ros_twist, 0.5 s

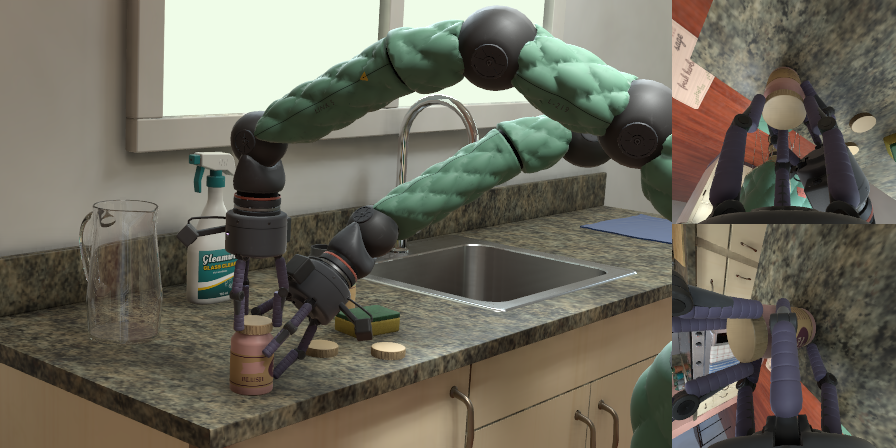R 573 438 50, 14 75 -65, 79 -47 -38, 68. L 576 456 104, 0 0 -100, 94 -33 0, 51. Camera -488 1496 511, 65 -74 -18, -74 -67 5

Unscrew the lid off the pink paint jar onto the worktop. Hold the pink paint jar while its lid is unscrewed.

right_twist: {linear: {x: 0.000, y: 0.000, z: 0.000}, angular: {x: 0.00, y: 0.00, z: 0.00}}
right_gripper: {position: 0.058}
left_twist: {linear: {x: 0.001, y: 0.000, z: 0.000}, angular: {x: 0.00, y: 0.00, z: 1.14}}
left_gripper: {position: 0.041}
